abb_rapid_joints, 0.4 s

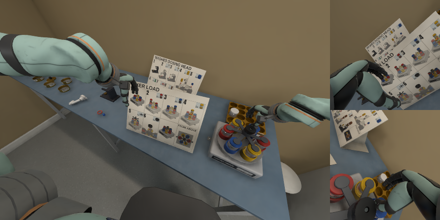R joints 112 81 -119 120 -135 49 -117, 496 -274 189, 0 -1 -100, 100 5 0, 37, tips 14 22 103, 18 71 105, 3 72 106. L joints 121 92 -96 139 103 -83 100, 399 220 322, 0 0 -100, -100 0 0, 58, tips 12 -4 105, 18 -74 106, 3 -74 105. Torso joints 278. Base. Head 14 42. Camera 123 20 586, 66 17 -73, 23 -97 -2
T_ROB_R: MoveAbsJ [111.7,81.3,-119.4,119.7,-134.8,49.2,-117.2], vmax, fine, tool0;
T_ROB_R: g_MoveTo 36.7;
T_ROB_R: Set_thumb [13.6,21.9,102.6];
T_ROB_R: Set_index [17.9,70.8,105.4];
T_ROB_R: Set_middle [3.3,71.5,105.6];
T_ROB_L: MoveAbsJ [121.3,91.6,-95.7,139.1,103.5,-82.6,100.4], vmax, fine, tool0;
T_ROB_L: g_MoveTo 57.6;
T_ROB_L: Set_thumb [12.2,-3.8,104.7];
T_ROB_L: Set_index [18.1,-73.9,105.7];
T_ROB_L: Set_middle [3.0,-74.1,105.1];
Set_torso [278.2];
Set_base [0.0,0.0,0.0];
Set_head [13.5,41.7];

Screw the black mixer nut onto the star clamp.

T_ROB_R: MoveAbsJ [111.8,83.3,-120.1,122.2,-129.9,41.2,-127.3], vmax, fine, tool0;
T_ROB_R: g_MoveTo 59.9;
T_ROB_R: Set_thumb [8.4,-2.0,104.0];
T_ROB_R: Set_index [17.9,71.0,105.4];
T_ROB_R: Set_middle [3.3,72.3,105.6];
T_ROB_L: MoveAbsJ [121.2,91.7,-95.7,139.0,103.4,-82.4,100.1], vmax, fine, tool0;
T_ROB_L: g_MoveTo 57.8;
T_ROB_L: Set_thumb [12.3,-3.2,104.7];
T_ROB_L: Set_index [18.0,-74.1,105.7];
T_ROB_L: Set_middle [3.0,-74.2,105.1];
Set_base [-0.2,0.0,0.0];
